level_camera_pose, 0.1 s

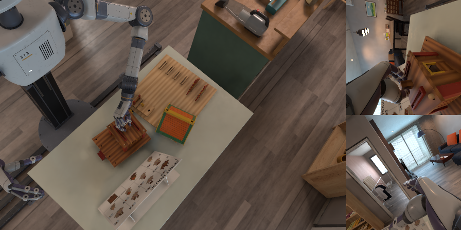R -297 962 160, 94 30 18, 23 -14 -96, 96, tips 15 -12 123, 21 106 124, 4 106 125, -13 107 122, -28 104 102. L -51 1405 492, 42 69 -59, 78 5 62, 21, tips 15 -33 124, 21 -69 128, 4 -69 128, -10 -40 66, -22 -39 60. Base. Camera 1581, 12 92 37, 99 -13 0
R426741290594530518523486404096t500500500i500500500m500500500r500500500l500500500 L487851373542569441578505562021t500500500i500500500m500500500r500500500l500500500 B500500500

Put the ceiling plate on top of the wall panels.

L486847374542569441578505562040t500513500i500492498m501493498r500501500
